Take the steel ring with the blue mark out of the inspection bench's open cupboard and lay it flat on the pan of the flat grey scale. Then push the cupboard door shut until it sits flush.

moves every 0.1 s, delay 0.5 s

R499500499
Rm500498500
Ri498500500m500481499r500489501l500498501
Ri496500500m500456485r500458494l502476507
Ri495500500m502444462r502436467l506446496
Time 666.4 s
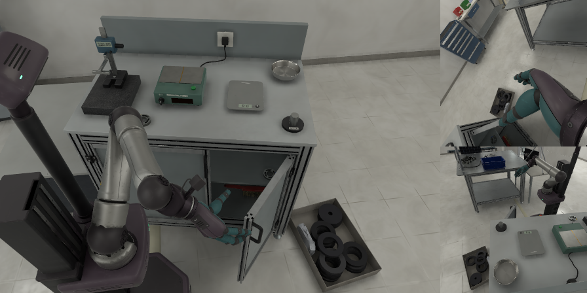C548 R514680352565550558542540418096t515488623i521606624m504606625r487607622l472604602e429664423

Rm502457456r503448447l507438468
Ri498500500m502481468r502476454l504461454
Rm501495486r501496475l502487462
Rm500499493r500500493l500501484
Rm500500495l501500495
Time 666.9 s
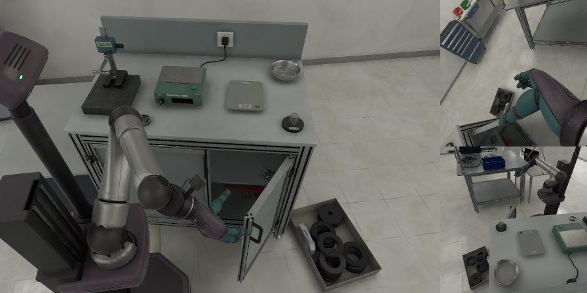C548 R514680352565550558542540418081t515488623i518606624m504563611r488565615l474579609e429664423

R500501498r500500498
R501505498497500502500l500500498e499500500
R504514497493500506500l500500499e498501501
R506524496486499511500l500500499e497502502
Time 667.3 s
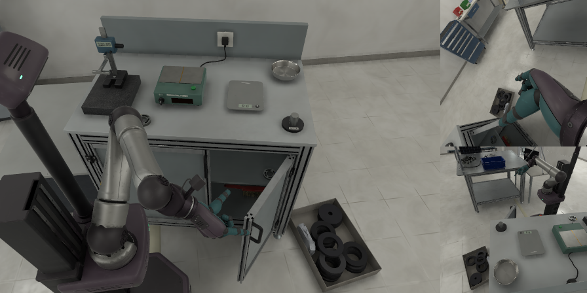C548 R514680352565550558542540418072t515488623i516605624m506543578r490540568l478539562e429664423

R509535494480498515500e495503503
R510542493472496518500e494504504
R512546492465493520500e492504505
R514546494458489522500e491505506
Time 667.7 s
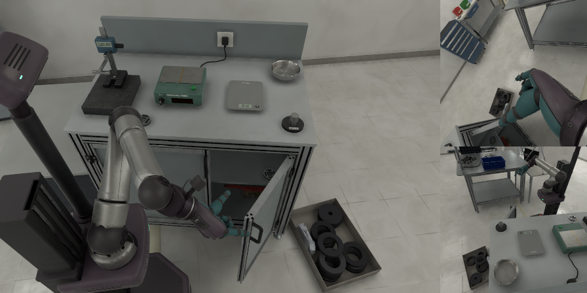C548 R514682352564553556541538417072t515488623i516605624m506544574r490540566l478539560e429664423

R518542497452483522500e489506506
R524537505446476522500e488507506
R532531516443468520500e487507506
R540527532441460518500e487508507
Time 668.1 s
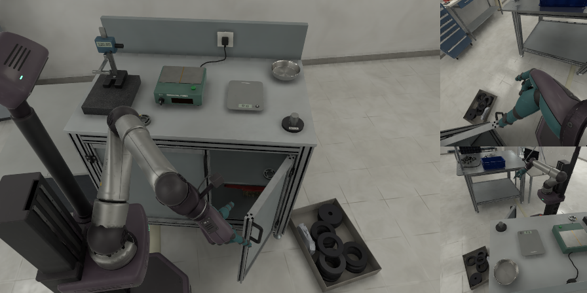C548 R517696349549578539539521410072t515488623i516605624m506544574r490540566l478539560e427665424

R546526552442453515500e487508507
R548528574445447513500e486508506
R545533596449442511500e486507505
R535541613455439510500
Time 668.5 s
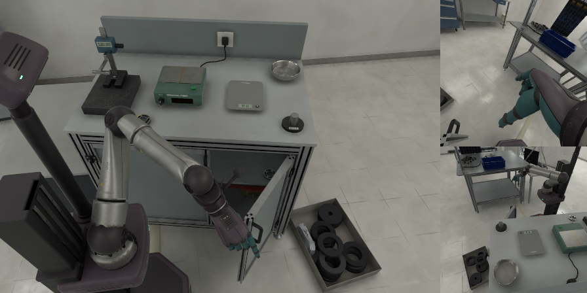C548 R523710348521598494560482422072t515488623i516605624m506544574r490540566l478539560e424666425

R521548623462438509500
R504553625469440508500
R489553619475444507500e489503502
R478550607481450506500
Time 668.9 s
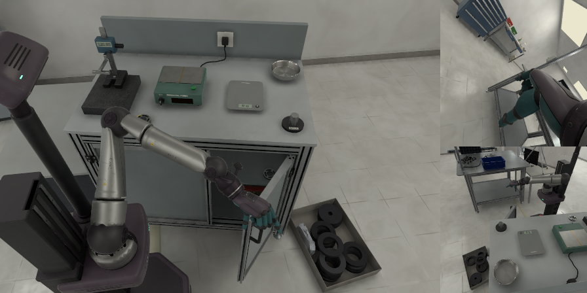C548 R539719368524580445593464489072t515488623i516605624m506544574r490540566l478539560e420668427

R472545589486458506500
R472536568491468505500
R477525546494478504500
R486514524497487502500
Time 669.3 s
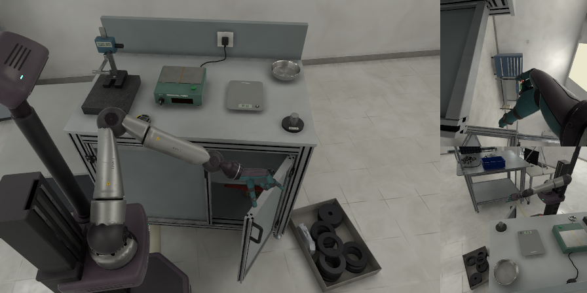C548 R545735409558560444577484562072t515488623i516605624m506544574r490540566l478539560e415670428

hold
R498501502
hold
hold
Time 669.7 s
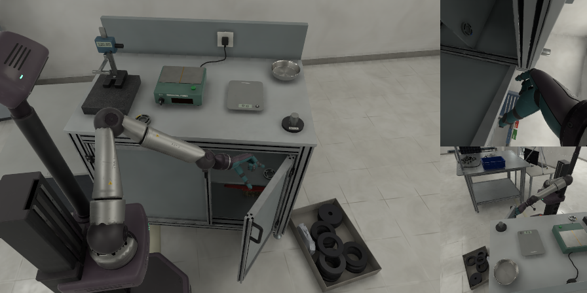C548 R537748436574557463545499589072t515488623i516605624m506544574r490540566l478539560e413671429

hold
hold
hold
R499498498
hold
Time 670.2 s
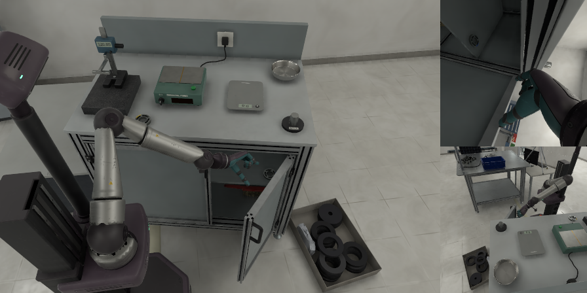C548 R536750439575557467540500592072t515488623i516605624m506544574r490540566l478539560e413671429

hold
R499499498
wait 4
R499503499e499505501
R499508499e499511501
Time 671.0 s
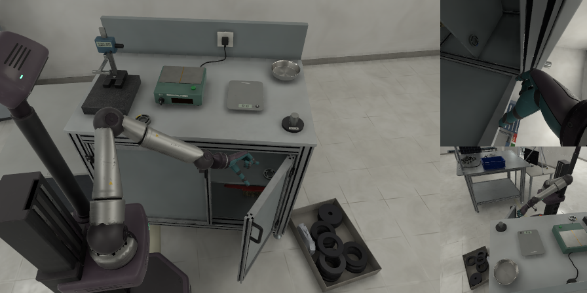C548 R536750439575557467540500591072t515488623i516605624m506544574r490540566l478539560e413670429

R499516499e499518501
R500522499e500524501
R500529499e500530503
R500531499e500533504
R499529500e500531503
R499525499e499527501
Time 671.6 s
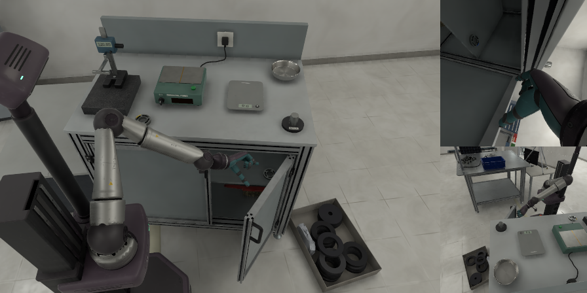C548 R536752439575557467540500591072t515488623i516605624m506544574r490540566l478539560e413673429

R499524499e500525500
R500523499e500524499
R500524499e500525499
R500526499e500528500
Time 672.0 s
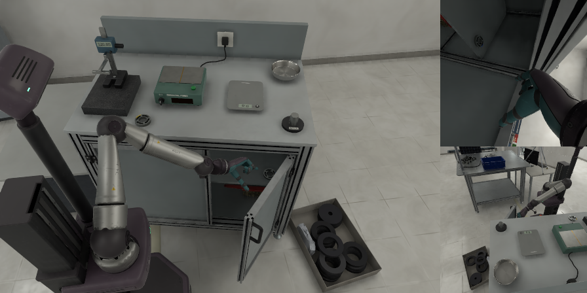C548 R536761439575557467540500591072t515488623i516605624m506544574r490540566l478539560e413683430

R499527499e499529501
R499527499e499528501
R499525499e500526500
R499525499e500526500
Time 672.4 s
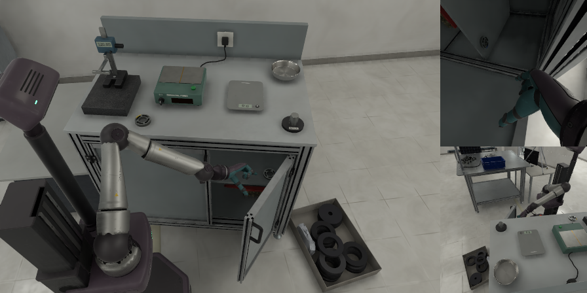C548 R536770439575557467540500592072t515488623i516605624m506544574r490540566l478539560e413692430

R500524499e500525500
R500524499e500525500
R500523500e500525500
R499521500e500523498
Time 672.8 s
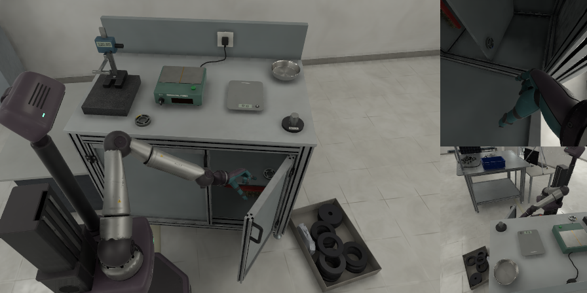C548 R536779439575557467540500591072t515488623i516605624m506544574r490540566l478539560e413701430

R499516500e499518496
R499509499e499511497
Re500505498
hold
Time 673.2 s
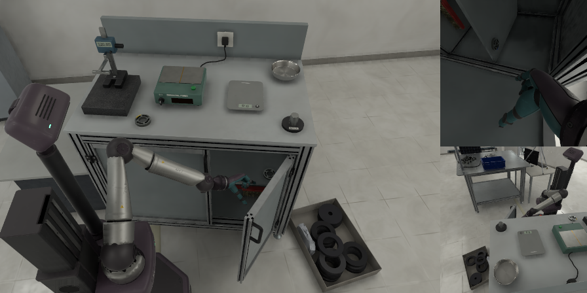C548 R536788438575557467540500591072t515488623i516605624m506544574r490540566l478539560e413710430

hold
R505504506501498501500t500503501i500497501
R511509513501495501500t500505501i499496501
R518515523501491501500i499496501
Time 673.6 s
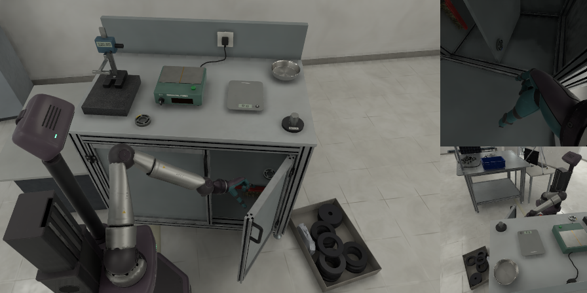C548 R536793439575557467540500591072t515488623i516605624m506544574r490540566l478539560e413714429

R523519530500488501500t500505501i500495501
R528523537500486501500t500501500i500499500e540518508
R530525541501485501500
R530527544501484501500
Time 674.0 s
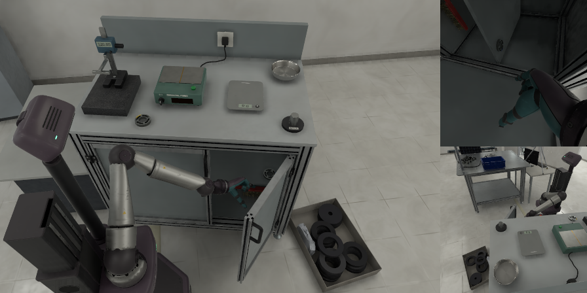C548 R537794440575558469539500592068t515490624i515603625m506544574r490540566l478539560e415714429

R530527544501483501500
R529527545501483502500
R528527545501484502500
R527526547501484501500e546532496
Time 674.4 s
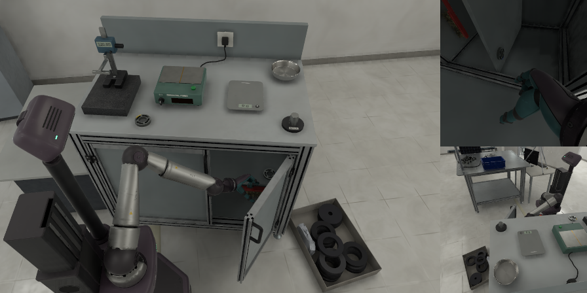C548 R546802453579558480525501597063t515494624i515600625m506544574r490540566l478539560e428720431

R525526548501485500500e543537496
R523527549501485500500e541541494
R520526548501486500500e540545493
R516524543501488500500
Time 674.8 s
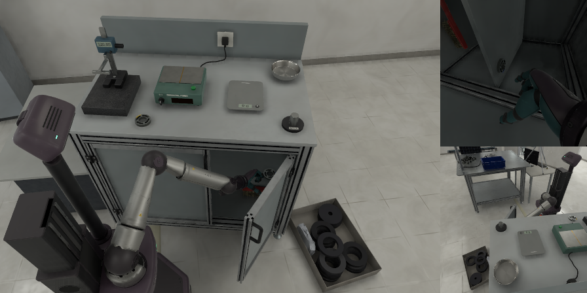C548 R557812469580560495506501600064t515493624i515600625m506544574r490540566l478539560e445727431

R511520538501490500500
R507514529500492500500
R504509521
R502505512500497499500
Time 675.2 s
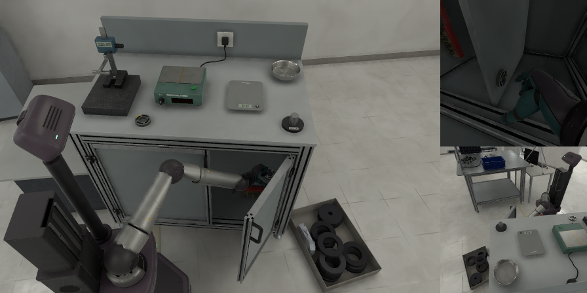C548 R565821486579560509489500599064t515493624i515600625m506544574r490540566l478539560e459740429

R500503507501498499500
R500501503
hold
hold
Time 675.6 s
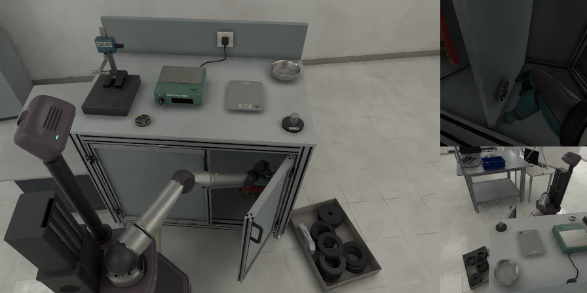C548 R568827497578561516479501598064t515493624i515600625m506544574r490540566l478539560e467752427

hold
R501503500
R502507501
R503511501
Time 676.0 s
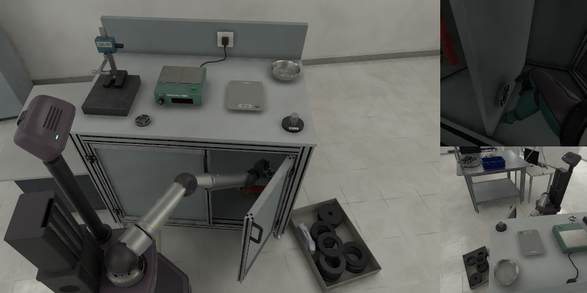C548 R569828499578560518478500597064t515493624i515600625m506544574r490540566l478539560e468754426

R503512501
R502510501
R501508500
hold
hold
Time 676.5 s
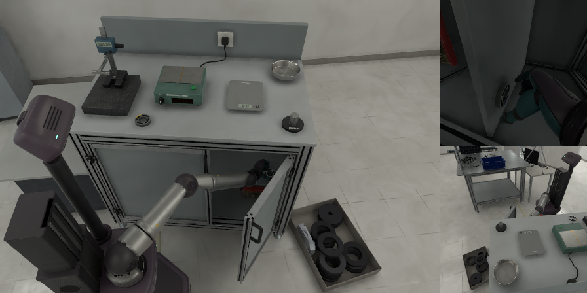C548 R569830500578560518478500597064t515493624i515600625m506544574r490540566l478539560e469757426

hold
Rt500507500i500492500
Rt500513500i500486500
Rt500512500i500487500
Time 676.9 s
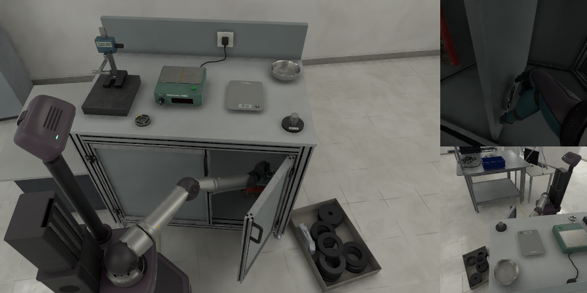C548 R570833500578560518477500597064t515493624i515600625m506544574r490540566l478539560e470760425

Rt499512500i500489500
Rt499501500
Rt500507500i500493500m500500499
Rt501515500i501486500m500500497r500500497l501500497
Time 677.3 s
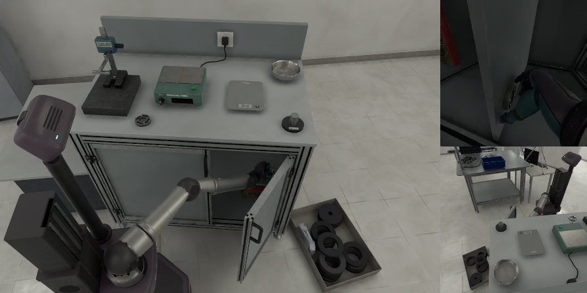C548 R570834500578560518477500597054t516500624i515593625m506544574r490540566l478539560e470760425

Rt501523499i502481499
R499498499m500500497r500500497
R499494499i502480498m500500497r500500497l501501497
R499490500i501480498m500500497r500500497
R499485500m500500497
R499483499m500500497r500500497l500500498
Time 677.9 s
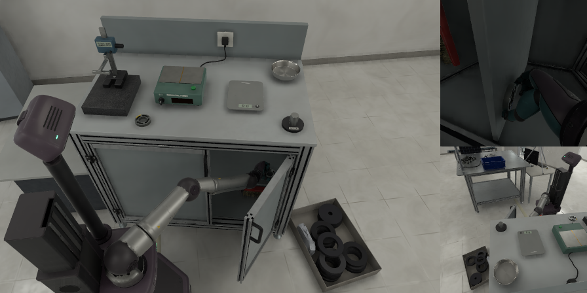C548 R570834500578560518477500597044t515506624i515585625m506544573r490540565l479539558e470760425

R499484499
R499488499m500500497r500501497l500500498
R499493499
Rt500520498m500500497l500501498
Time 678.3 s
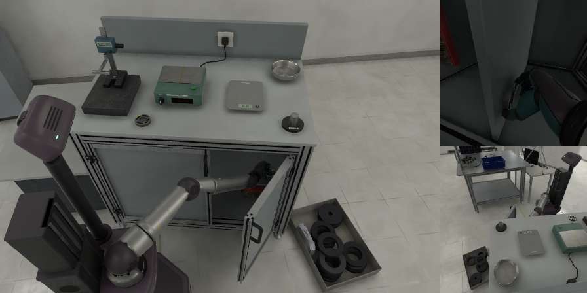C548 R570832500578560518477500597043t516507625i515586625m506544569r490540561l479540555e470759425

hold
Rm500501498r500501499
hold
hold
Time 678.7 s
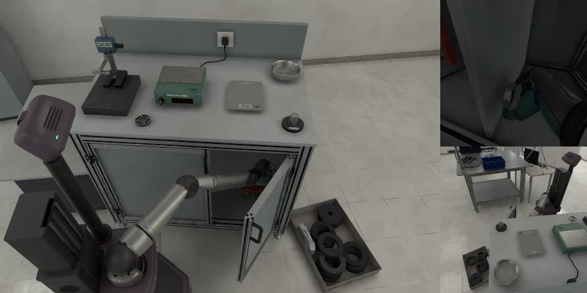C548 R570828500578560518477500597043t516507625i515585625m506544566r490540558l479540553e469756425

R496490496500497500500r499502499l500501500
R492482492500494499500
R486470485501490499500
R480465478501489499500
R476459470500489499500
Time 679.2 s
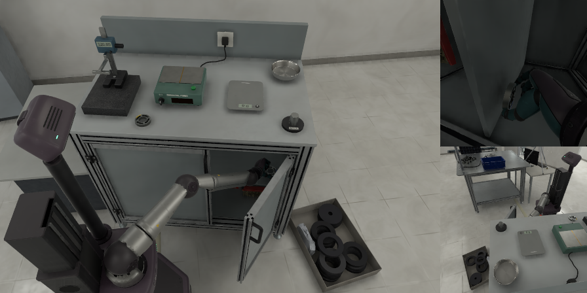C548 R570827500578560518477500597043t516507624i515586625m506545563r490541557l478541551e469755425

R473458464500490499500
R471458459500492499500
R470461457500493500500
R469463455500495500500e477453489
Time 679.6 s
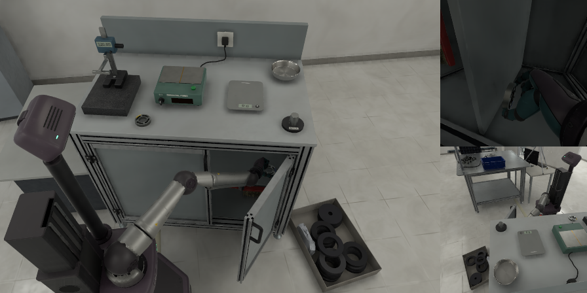C548 R566820497577559526468500595043t516507624i515586625m506545563r490543556l478542551e467745426

R469465454500497500500e476456488
R469466452
R469467452
R469468451
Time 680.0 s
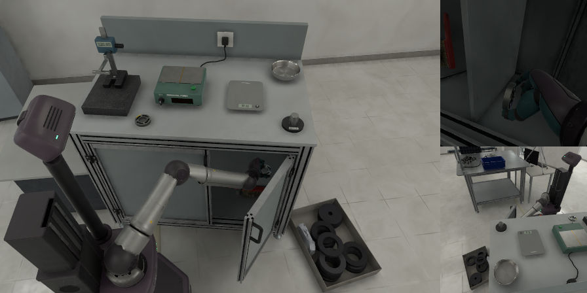C548 R557806484574558534459500591043t516507624i515586625m506545563r490543556l478542551e460727423

R469470451
R472473453500501500500
R474477458
R479482466500502500500e482478483
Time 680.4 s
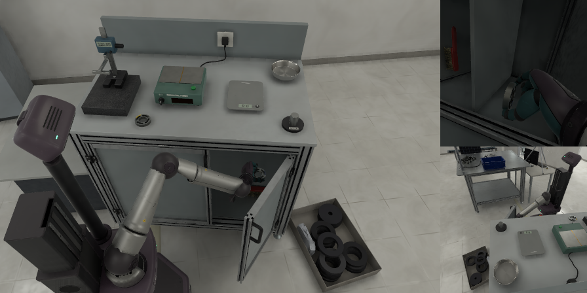C548 R547795469574557536456500590043t516507624i515586625m506545563r490543556l478542551e451711418

R484486474
R491491484
hold
hold
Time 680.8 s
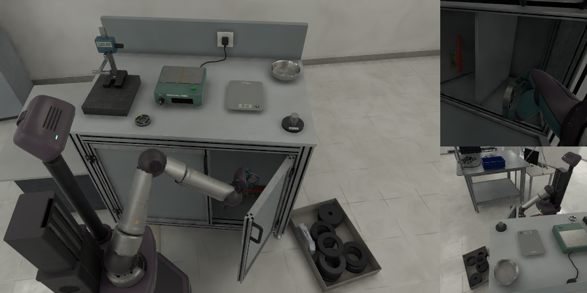C548 R537785453574557535457500590043t516507624i515586625m506545563r490543556l478542551e444699410

R499499499
hold
hold
R499497499
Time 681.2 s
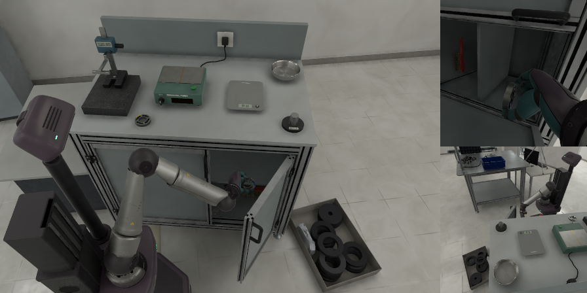C548 R533782447575557535458500591043t516507624i515586625m506545563r490543556l478542551e440694406

R499494499e500495500
R499489499e500490500
R499483499e500484501
R500477499e500479500
R500471499e499474499
R500467499e498471498
R499467499e498471498
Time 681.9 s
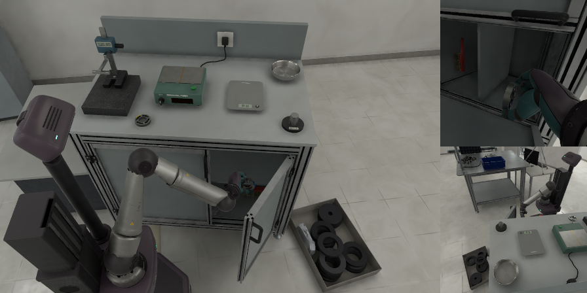C548 R533781447574557534458500591043t516507624i515586625m506545563r490543556l478542551e440693406

R499470499e499472499
R499472499e500473500
R499473499e500473500
R499472499e500473500
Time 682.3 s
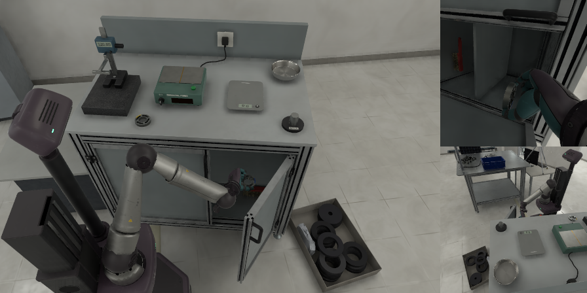C548 R533773447574557534458500591043t516507624i515586625m506545563r490543556l478542551e440685406

R499471499e499473500
R499472499e500474500
R499474499e500475501
R499473500e500475500
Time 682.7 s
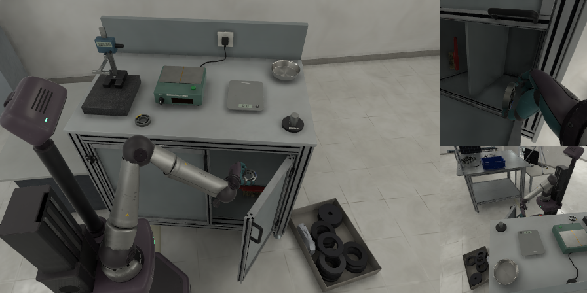C548 R533763447574557534458500591043t516507624i515586625m506545563r490543556l478542551e439675406

R499474499e500475500
R499474499e500475500
R499474499e500475501
R499473499e500474501
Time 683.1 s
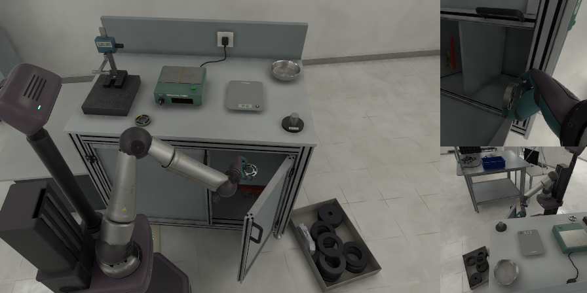C548 R533754447574557534458500591043t516507624i515586625m506545563r490543556l478542551e439666405

R499473499e500474501
R499472499e500474500
R499474499e500475500
R500474499e500475500
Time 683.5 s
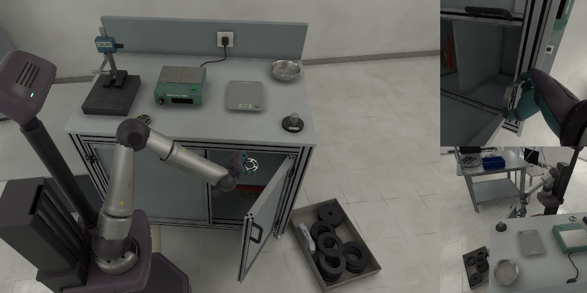C548 R533746447574557534458500591043t516507624i515586625m506545563r490543556l478542551e439658405

R500474499e500475501
R500473499e500475501
R499475499e501475502
R499479499e502477503
